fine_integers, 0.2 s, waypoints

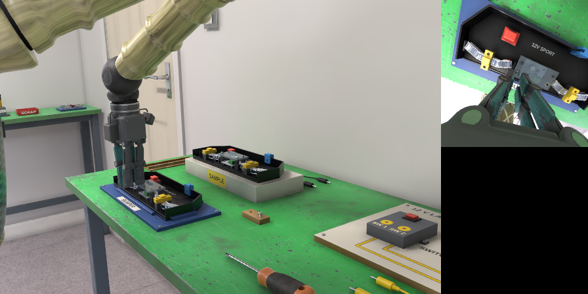R 463 93 58, 0 1 -100, 12 -99 -1, 13. Camera 107 -867 350, 52 83 -22, 84 -54 -4
46330,9258,5830,-31308,-1865,-18,1298

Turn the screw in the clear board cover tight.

46452,8579,5816,-30473,-7405,-2,1300
